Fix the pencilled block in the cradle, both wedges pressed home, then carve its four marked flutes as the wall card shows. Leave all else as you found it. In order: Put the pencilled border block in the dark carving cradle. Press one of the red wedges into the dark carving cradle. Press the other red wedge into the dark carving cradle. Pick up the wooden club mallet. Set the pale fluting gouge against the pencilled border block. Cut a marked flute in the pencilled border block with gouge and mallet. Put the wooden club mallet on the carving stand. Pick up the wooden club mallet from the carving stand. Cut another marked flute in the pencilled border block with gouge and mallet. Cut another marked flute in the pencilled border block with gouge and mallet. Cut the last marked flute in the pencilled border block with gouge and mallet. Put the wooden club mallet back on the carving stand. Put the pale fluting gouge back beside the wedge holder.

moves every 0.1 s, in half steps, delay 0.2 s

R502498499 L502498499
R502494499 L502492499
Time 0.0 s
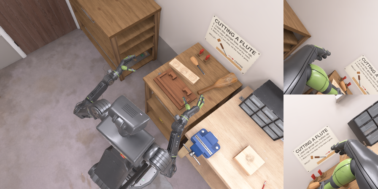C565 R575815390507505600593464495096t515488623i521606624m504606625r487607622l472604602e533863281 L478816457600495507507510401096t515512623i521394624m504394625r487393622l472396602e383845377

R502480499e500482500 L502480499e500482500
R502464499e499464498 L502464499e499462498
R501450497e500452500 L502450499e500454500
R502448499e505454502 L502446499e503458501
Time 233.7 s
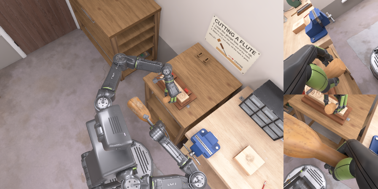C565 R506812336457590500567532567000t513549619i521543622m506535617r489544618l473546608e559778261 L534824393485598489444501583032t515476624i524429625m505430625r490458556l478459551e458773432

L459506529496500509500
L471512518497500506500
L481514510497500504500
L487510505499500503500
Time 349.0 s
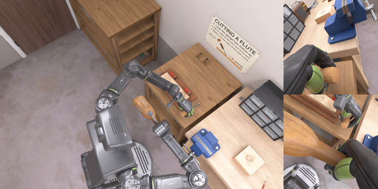C565 R514814337462592495573533560000t513551618i520540621m505535617r489544618l473545607e559775263 L564842368503598482414512550025t486477618i522441623m506433625r490426622l475431609e477781424

L509516495
L503506496r500505499l500502500
hold
L498496496502500499500
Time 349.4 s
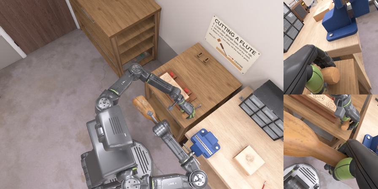C565 R514814337462592495573533560000t513551618i520540621m505535617r489544618l474545607e559775263 L568848367504598483414512550025t486477618i522441623m506433625r490426622l475431609e480785421

hold
hold
hold
hold
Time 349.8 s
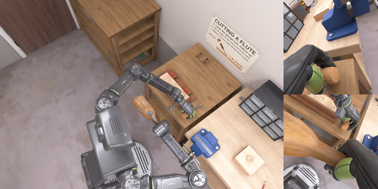C565 R514814337462592495573533560000t513551618i520540621m505535617r489544618l474545607e559775263 L568848367504598483414512550025t486477618i522441623m506433625r490426622l474431609e480785421

L500496500
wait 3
L498504496r499504499l499502500
Rt506526485i497483489l501500500 L498510496
L499516498
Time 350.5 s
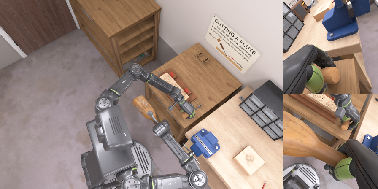C565 R514814337462592495573533560000t513551618i520540621m505535617r489544618l474545607e559775263 L568848368504598483414512550025t486477618i522441623m506433625r490426622l474431609e480785421

L499516498
L496512497
L498506496
Le506496499
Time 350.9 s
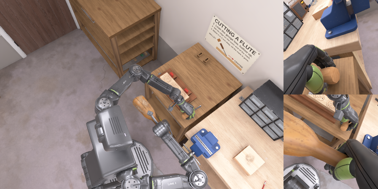C565 R514814337462592495573533560000t513551618i520540621m505535617r489544618l474545608e559775263 L568852368504598483414512550025t486477618i522441623m506433625r489426622l474431609e480787420

Lt512475496i499511496m499507497r500503500
Lt504491500i500504499m500502499r500501500l500501500
L497496499t500501500i500499500m500499500r500499500l500499500
Lt500503500i500497500m500497500r500497500l500497500
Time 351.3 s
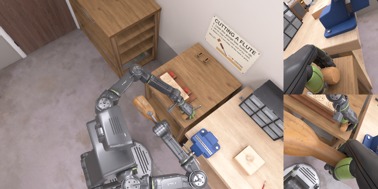C565 R514814337462592495573533560000t513551618i520540621m505535617r489544618l474545608e559776263 L568853368505599484414513550025t486477618i522441624m505433625r489426622l474430609e481787420

Lt500504499i500495500m500495500r500495500l500494500
Lt514514503i500479501m500484500r499485499l499484500
Lt520513505i499479501m499486500r499488499
Lt520507505i499485501r499495499l499492500
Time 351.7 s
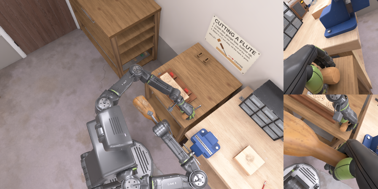C565 R514814337462592495573533560000t513551618i520540621m505535617r489544618l474545608e559775263 L568853368505598483414513550032t485480618i522438624m505430625r489423622l474427609e481787420

Lt515501503r499503500l499498500
Lt510499501i500498500
Lt506499501
L499496498502504499500
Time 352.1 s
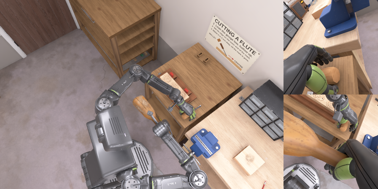C565 R514814337462592495573533560000t513551618i520540621m505535617r489544618l474545608e559775263 L568853368505598483414512550061t508492624i521417625m505416626r488413622l473413609e481787420

L499496498504508500500
L500498500506512499500
Ri498484490l501499499 L503498501506514499500
L502498504508518498500t501500500
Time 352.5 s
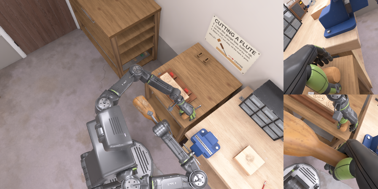C565 R514814337462592495573533560000t513551618i520540621m505535617r489544618l474545608e559775263 L568853368504599484416512553061t514491625i521416625m505416626r488415622l473413609e481787420

L501498502508520498500
L502500504511522499500
L504498503511524499500
L505498504511526499500
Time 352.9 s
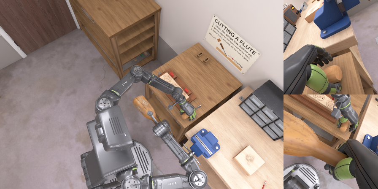C565 R514814337462592495573533560000t513552618i520540621m505535617r489544618l475544607e559775263 L569853369504599489424510564060t515491625i521416625m505416626r488415622l473413609e482788419

L505498504512528498500
L503500505514530497500
Ri498483490l499500500 L502498504512530498500
L501498502508518498500
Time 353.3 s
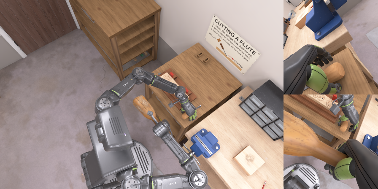C565 R514814337462592495573533560000t513552618i520540621m505535617r489544618l475544607e559775263 L570853371504600497437505578060t515491625i521416625m505416626r488415622l473413609e486789416

hold
hold
L497496499500500500500
hold
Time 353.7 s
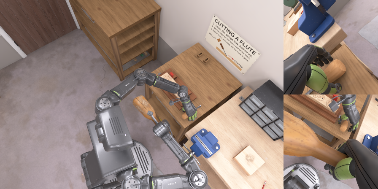C565 R514814337462592495573533560000t513552618i520540621m505535617r489544618l474545607e559775263 L571854372505600502449501586060t515491625i521416625m505416626r488415622l473413609e488789414

hold
L500498500500502500500t500496500i500505500m499505500r500505500l500505500
L503500501
L502500499500502500500t500496500i500505500m500505500r500505500l500504500
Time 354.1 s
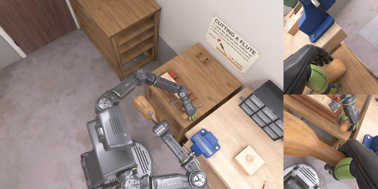C565 R514814337462592495573533560000t513552618i520540621m505535617r489544618l474545607e559775263 L570853372505600502449501586060t515491625i521416625m504416626r488416622l473413609e488789414

Lt500496500i500505500m500506500r500505500l500504500
L499498498t500496500i500505500r500505500l500504500
Lt500496500i500505500m500506500r500505500l500504500
Lt500496500i500505500m500506500r500505500l500504500
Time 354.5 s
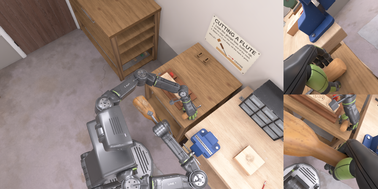C565 R514814337462592495573533560000t513552618i520540621m505535617r489544618l474545607e559775263 L571854372505600502450501587047t515486625i521423625m504424626r488423622l473420609e489790413

Lt500495500i500504500m500506500r500506500l500504500
Lt500495500i500504500m500506500r500506500l500504500
Lt500499500i500504500m500506500r500506500l500504500
Lt500491499m500503499r500505500l500507500
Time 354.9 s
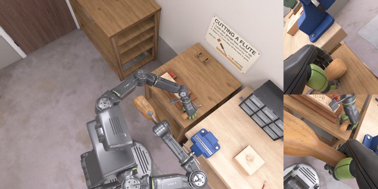C565 R514814337462592495573533560000t513552618i520540621m505535617r489544618l474545607e559775263 L571854373505600502450501587037t515481625i521429625m504431626r488430622l473425609e489790413

Lt502473493i499511497m500506497
Lt504458484i499518494m501510495
Lt504457481i499522492m501513494r500505498
Lt504457481i500526491m501516494r500508497l500503500
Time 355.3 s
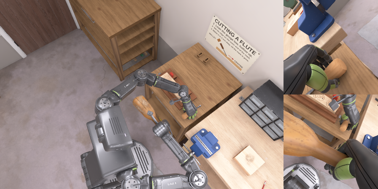C565 R514814337462592495573533560000t513552618i520540621m505535617r489544618l474545607e559775263 L571854373505600502450501587033t516478624i521430625m504432626r488435622l473432609e489790413

Lt503459482
Lr501506498
hold
hold
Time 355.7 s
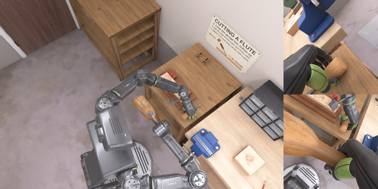C565 R514814337462592495573533560000t513552618i520540621m505535617r489544618l474545607e559775263 L571854373505600502450501587032t517477624i522429625m504431625r487436621l473435609e489790413

R499492498505500504500 L496488497
R502488499 L495478496
R505482502504498507500 L495462496e501478506
R509478504502498508500 L494450494e502470508
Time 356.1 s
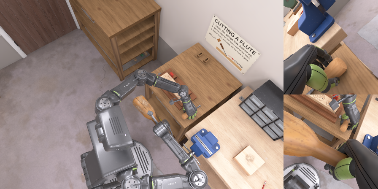C565 R514814337461592494572534560000t513552618i520540621m505535617r489544618l474545607e559775263 L571853372505600502450501587032t517477624i522430625m504432626r488436621l473436609e489790413

R510476506500500509500 L490438494
R509476504500500509500 L485432497501500502500
R506480503502500508500 L476432506497500504500
R504484500 L462440514495500507500
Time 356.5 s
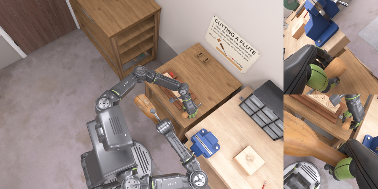C565 R516810338458590492571538560000t513552618i520540621m505535617r489544618l474545607e559774263 L569842372505600502450501587032t517477624i522430625m504432626r488436621l473436609e488784416

R502490499505500504500 L450450525494500510500
L439458530491500514500e461480528
L435464540490500515500e456484528
L431470544488498516500e449492528
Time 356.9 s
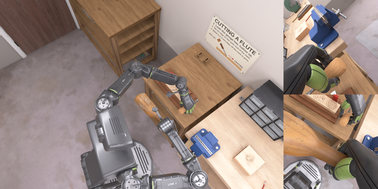C565 R517809339456589491570540559000t513552618i520540621m505535617r489544618l474545607e559773263 L561831376499600498450501587032t517477624i522430625m504432626r488436621l473436609e482779421

L429472550489498517500e450494525
L432476550489500517500e454496520
L434482549489500517500e455496517
L438482549489498517500
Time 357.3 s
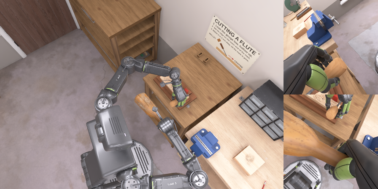C565 R517809339456589491570540559000t513552618i520540621m505535617r489544618l474545607e559773263 L546825386487599490449502586032t517477624i522430625m504432626r488436621l473436609e470776428

L438484549489498517500
Rt507526485i498484490l498499500 L439488547490500515500
L447496540491500514500t501458481
L457504530494500510500
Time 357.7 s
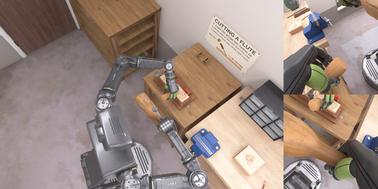C565 R517809339456589491570540559000t513552618i520540621m505535617r489544618l474545607e559773263 L532822397476595481448504585032t517477624i522430625m504432626r488436621l473436609e461775431

L471510518495500507500
L481512510498500505500
L488510504500500504500
L492506502
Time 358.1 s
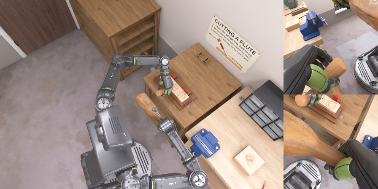C565 R517809339456589491570540559000t513552618i520540621m505535618r489544618l473545607e559773263 L524823403469592476447505585032t516477624i522430625m504432626r488436621l473436609e455776433

hold
hold
hold
hold
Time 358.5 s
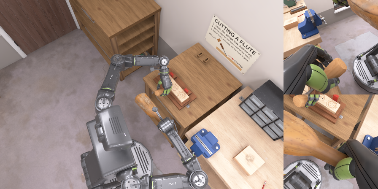C565 R517809339456589491570540559000t513552618i520540621m505535618r489544618l473545607e559773263 L522825404468592476447504585032t516477624i522430625m504432626r488436621l473436609e454777433

hold
R500494500
Ri498483490l500498499
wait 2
Ri498484491 L498498496500498500500
L500502496
L500504496501498502500
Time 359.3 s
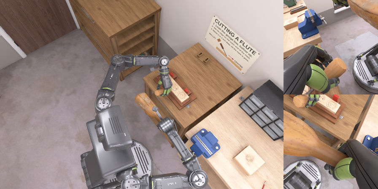C565 R517809339456589491570540559000t513552618i520540621m505535618r489544618l474544606e559773263 L523825404468592476447504585032t516477624i522430625m504432626r488436621l473436609e454777433

L498504496503498501500
L498506496
L498506496500498500500
hold
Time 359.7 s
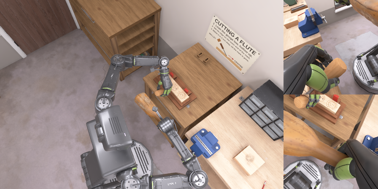C565 R517809339456589491570540559000t513552618i520541621m505535618r489544618l474544606e559773263 L523826404468592476446503584032t516477624i522430625m504431626r488435621l473436609e454777433

hold
hold
R541526521498518496500
R580556548492538489500
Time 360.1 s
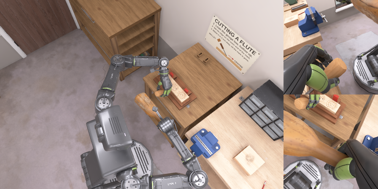C565 R517809339456589491570540559000t513552618i520541621m505535618r489544618l474544606e559773263 L523827404468592476445503584032t516477624i522430625m504432626r488436621l473436609e454778433

R599568562490546485500
R579554558495538487500
R492488493508500502500t507525486i498482489l499499500
R411418423518466517500i498485491e511480440 Lt512455482i498520493
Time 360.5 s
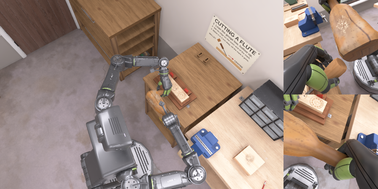C565 R531819348461592492583539540000t513552618i520540621m505535618r489544618l474545607e558775270 L523827404468592476445503584032t514478624i522430625m504432625r488435622l473436609e454778433

R394408409518460517500e508474443
R438446447512476509500t506528483i497480487l499502502e501488477 Lt511455481r501507498
Rt507527484i497481488l498501501 Li500523492m500514495e504494500
R503494505503500505500i497482488
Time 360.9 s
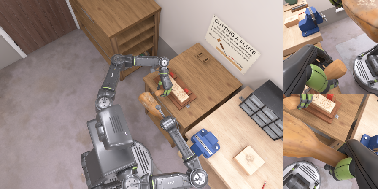C565 R519810340457590491572540557000t513551618i520540621m505535617r489544618l474545607e559773263 L523827404468592476445503584032t513479624i520432625m504433625r488435621l473436609e453777433

R502496504t506527484l501499499
hold
hold
hold
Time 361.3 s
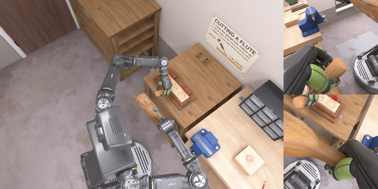C565 R518809339456589490570541559000t513552618i520540621m505535617r489544618l472546608e559773262 L523827404468592476445503584032t516479624i522431625m504433625r488437621l473436609e454776433

hold
R499494498 L498496496
R499494498i497482489l502499500
hold
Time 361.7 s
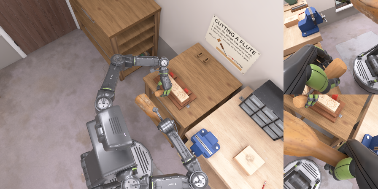C565 R518809338456589490570541559000t513552618i520540621m505535617r489544618l473546607e559773262 L523827404468592476445503584032t516479624i522431625m504433625r488437621l473436609e454776433

L497496495t503456481i498525491r500504499
hold
hold
Ri497483489
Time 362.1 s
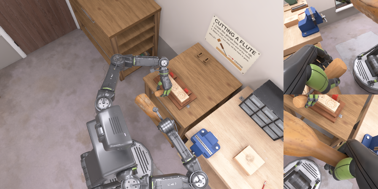C565 R518809338456589490570541559000t513552618i520540621m505535617r489544618l474545608e559773262 L523827404468592476445503584032t516479624i521431625m504433625r488437621l473436609e453776433

L500498496
hold
hold
hold
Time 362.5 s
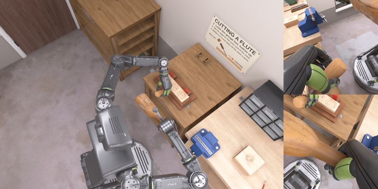C565 R518809338456589490570541559000t513552618i520540621m505535618r489544618l474545608e559773262 L522827403468592476445503584032t516478624i520431625m503433625r488437621l473436609e453776433

hold
hold
L499498498
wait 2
L501496497
L502492495t502456481
L504490491
L504494491
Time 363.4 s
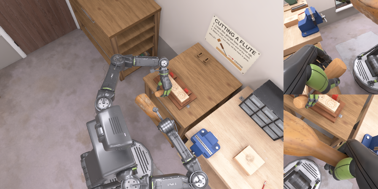C565 R518809338456589490570541559000t513552618i520540621m505535618r489544618l474545608e559773262 L523827403468592476445503584032t516478624i520431625m503433625r488437621l473436609e454777433

L501500493
Ri498484491l501499499 L498502496
hold
hold
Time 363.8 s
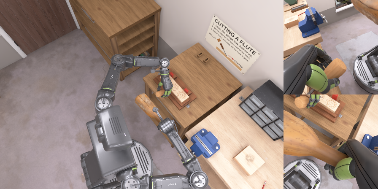C565 R518809338456589490570541559000t513552618i520540621m505535618r489544618l474545608e559773262 L524827402468592476445503584032t515478624i520431625m503433626r488437621l473436609e454777433

hold
hold
L497496499
L496496500
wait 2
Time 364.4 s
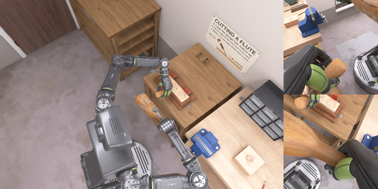C565 R518809338456589490570541559000t513552618i520541621m505535617r489544618l474544607e559773262 L523827403468592476445503584032t515478624i520431625m503433626r488437621l473436609e454777433

hold
R548526526502514495500
R596558555497528486500
R609572568491540484500
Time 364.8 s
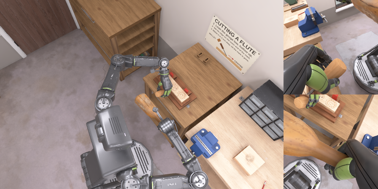C565 R518809339457589490570541558000t513552618i520540621m505535617r489544618l474544607e559773262 L523827403468592476445503584032t515478624i520431625m503433626r488437621l473436609e454777433

R582558560495536487500
R495492496507500501500t507526485i498482489l500499500
R416422420516466517500i498485491l500497499e511482435 Lt512455482i501520492
R395408402517458518500
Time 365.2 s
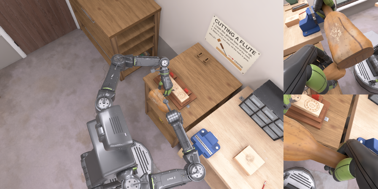C565 R536822352463593492583536543000t513550617i520539621m505534617r489544618l474547608e557776271 L524828404469592476445503583032t506480623i519434625m503432626r488433622l473436609e454777433

R436444441513474511500t506529482i497480487l499502501
R484482483t507527484i497482489l498501501 Lt505455481i499523492
hold
hold
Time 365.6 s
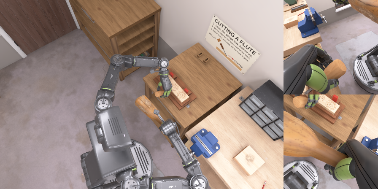C565 R520809336458590490568538563000t513552617i520540621m505535617r489544618l473545607e559774259 L523827402468592476445503584032t512479624i521432625m504433626r488435622l473436609e454776433

Lt504455482
hold
Rt506527484l501499500 Lt503456481
hold
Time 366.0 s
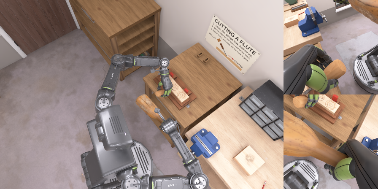C565 R521809338457590489568540562000t513552618i521542622m505535617r489544618l473546608e559773260 L523827403468592476445503584032t511479624i519432625m503432626r488435622l473436609e454776433

L498496496
hold
Rl502500499 Lt503456482
hold
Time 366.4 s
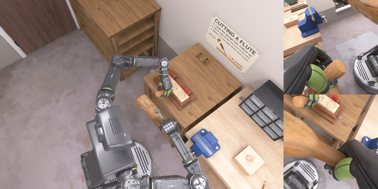C565 R521809337458590489568540562000t513552618i521541622m505535617r489544618l473545608e559773260 L523827403468592476445503584032t510479624i519432625m503432626r488434622l473436609e454776433

hold
R498494496 L498492496503498501500
L496486497503494501500
Rt506528483i497479487l499502501 L495488498502492504500
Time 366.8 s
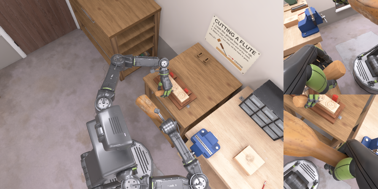C565 R521809337458590489568540562000t513552618i521541622m505535617r489544618l475545607e559773260 L523827403468592476445503584032t507479624i519432625m503432626r488433622l473436609e454776433

L496494500502492504500
L496496500502494504500
L496496500502494504500
L496500497
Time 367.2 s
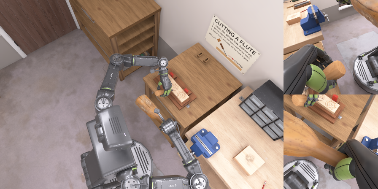C565 R521809337458590489568540562000t513552618i521542623m505535617r489544618l473547608e559773260 L522826403467591476441500580032t507479624i520433625m503432626r488433622l473436609e452776433

L498504496
hold
hold
hold
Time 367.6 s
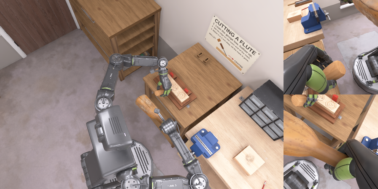C565 R521809337458590489568540562000t513552618i520542622m505535617r489544618l473547608e559773260 L522826403466591475439499579032t507479624i520433625m503432626r488433622l473436609e452776433

Ri497478486 L498498496
hold
L499500498t505457482i501522492m501515494
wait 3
L499492498503496501500
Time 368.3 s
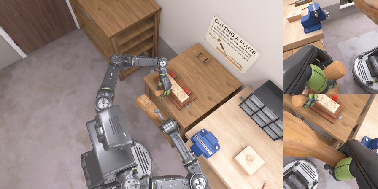C565 R521809337458590489568540562000t513552618i520541622m505535617r489544618l473547608e559773260 L522827403466591476439499579031t506479623i522433625m504432626r488432622l473436609e452776433

L500488496503494501500
L500488496502494504500
L498492496502494504500
L498496496502492504500t509457483i498519493r501510497
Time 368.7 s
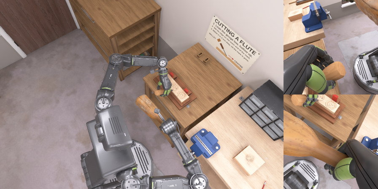C565 R521809337458590489568540562000t513552618i520541622m505535617r489544618l473547608e559773260 L522826403467591476437498578031t504479623i522434625m504432626r488432623l473436609e451775433

L498498496504492503500
L499500498
L499504498t510457483i499520493
hold
